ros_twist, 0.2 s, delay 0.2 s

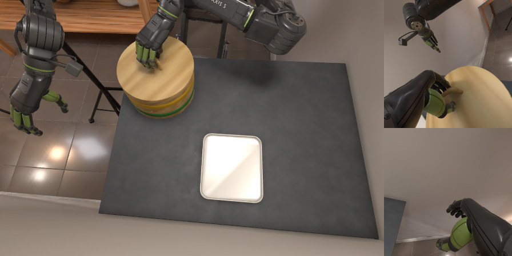R 691 -243 240, 23 -8 -97, 90 -35 25, 70, tips 15 4 124, 21 89 125, 4 89 125, -12 90 121, -27 91 109. L 418 -46 199, 19 -7 -98, -80 57 -20, 27, tips 15 -26 124, 21 -68 125, 4 -68 125, -13 -69 121, -28 -70 109. Base. Camera 803 195 742, -31 -11 -94, -22 98 -4

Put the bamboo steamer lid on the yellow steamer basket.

right_twist: {linear: {x: 0.000, y: 0.000, z: 0.000}, angular: {x: 0.00, y: 0.00, z: 0.00}}
right_gripper: {position: 0.070}
right_thumb: {thumb_x: 0.000, thumb_y: 0.000, thumb_z: 0.000}
right_index: {index_x: 0.000, index_y: 0.000, index_z: 0.000}
right_middle: {middle_x: 0.000, middle_y: 0.000, middle_z: 0.000}
right_ring: {ring_x: 0.000, ring_y: 0.000, ring_z: 0.000}
right_little: {little_x: 0.000, little_y: 0.000, little_z: 0.000}
left_twist: {linear: {x: 0.004, y: 0.002, z: 0.085}, angular: {x: 0.00, y: 0.00, z: 0.00}}
left_gripper: {position: 0.072}
left_thumb: {thumb_x: 0.000, thumb_y: -0.022, thumb_z: 0.007}
left_index: {index_x: 0.000, index_y: 0.000, index_z: 0.000}
left_middle: {middle_x: 0.000, middle_y: 0.005, middle_z: 0.000}
left_ring: {ring_x: 0.000, ring_y: -0.018, ring_z: -0.002}
left_little: {little_x: 0.005, little_y: -0.001, little_z: -0.004}
cmd_vel: {linear: {x: 0.000, y: 0.000}, angular: {z: 0.00}}
